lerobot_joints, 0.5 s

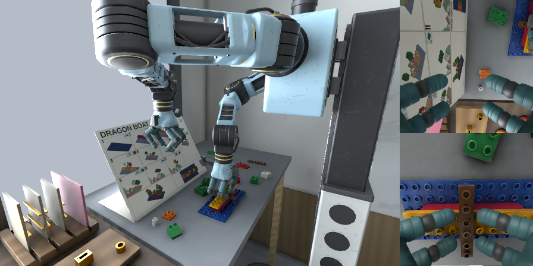R joints 64 -13 -116 88 -116 72 19, 223 123 28, 0 -2 -100, 3 -100 2, 21, tips 19 -19 108, 19 18 109, -19 18 108, -19 -18 108. L joints 95 59 -109 121 -96 76 -116, 399 210 191, 0 0 -100, -100 -2 0, 38, tips 19 27 112, 19 -27 112, -19 -27 112, -19 27 112. Torso joints 756. Base. Camera -44 688 421, 52 -81 -26, -84 -54 0
{"right_j1.pos": 63.6, "right_j2.pos": -13.0, "right_j3.pos": -115.8, "right_j4.pos": 87.5, "right_j5.pos": -116.0, "right_j6.pos": 72.3, "right_j7.pos": 19.3, "right_grip.pos": 19, "right_thumb_x.pos": 18.6, "right_thumb_y.pos": -18.6, "right_thumb_z.pos": 108.5, "right_index_x.pos": 18.6, "right_index_y.pos": 18.5, "right_index_z.pos": 108.7, "right_middle_x.pos": -18.6, "right_middle_y.pos": 18.3, "right_middle_z.pos": 108.4, "right_ring_x.pos": -18.6, "right_ring_y.pos": -18.5, "right_ring_z.pos": 108.5, "left_j1.pos": 94.7, "left_j2.pos": 58.6, "left_j3.pos": -108.8, "left_j4.pos": 120.9, "left_j5.pos": -95.7, "left_j6.pos": 76.2, "left_j7.pos": -116.0, "left_grip.pos": 34, "left_thumb_x.pos": 18.5, "left_thumb_y.pos": 27.5, "left_thumb_z.pos": 111.7, "left_index_x.pos": 18.6, "left_index_y.pos": -27.2, "left_index_z.pos": 112.0, "left_middle_x.pos": -18.6, "left_middle_y.pos": -27.0, "left_middle_z.pos": 111.7, "left_ring_x.pos": -18.6, "left_ring_y.pos": 27.3, "left_ring_z.pos": 111.9, "t1.pos": 755.8, "forward.pos": 0.0, "left.pos": 0.0, "turn_left.pos": 0.0}

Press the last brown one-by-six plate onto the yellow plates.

{"right_j1.pos": 65.0, "right_j2.pos": -12.4, "right_j3.pos": -114.6, "right_j4.pos": 89.8, "right_j5.pos": -115.3, "right_j6.pos": 73.6, "right_j7.pos": 19.9, "right_grip.pos": 20, "right_thumb_x.pos": 18.6, "right_thumb_y.pos": -19.0, "right_thumb_z.pos": 109.5, "right_index_x.pos": 18.6, "right_index_y.pos": 18.6, "right_index_z.pos": 108.5, "right_middle_x.pos": -18.6, "right_middle_y.pos": 19.2, "right_middle_z.pos": 109.4, "right_ring_x.pos": -18.6, "right_ring_y.pos": -18.8, "right_ring_z.pos": 109.4, "left_j1.pos": 94.7, "left_j2.pos": 58.6, "left_j3.pos": -108.8, "left_j4.pos": 120.9, "left_j5.pos": -95.7, "left_j6.pos": 76.2, "left_j7.pos": -116.0, "left_grip.pos": 34, "left_thumb_x.pos": 18.5, "left_thumb_y.pos": 27.8, "left_thumb_z.pos": 111.8, "left_index_x.pos": 18.6, "left_index_y.pos": -27.9, "left_index_z.pos": 112.0, "left_middle_x.pos": -18.6, "left_middle_y.pos": -27.2, "left_middle_z.pos": 111.8, "left_ring_x.pos": -18.6, "left_ring_y.pos": 27.6, "left_ring_z.pos": 112.0, "t1.pos": 755.9, "forward.pos": 0.1, "left.pos": -0.1, "turn_left.pos": 0.0}
